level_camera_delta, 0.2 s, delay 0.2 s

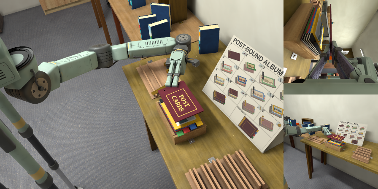R 9 704 726, -28 3 -96, -6 -100 -2, 4. Camera 817, -11 71 70, 99 15 0

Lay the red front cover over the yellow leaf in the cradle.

R493515505498501507496
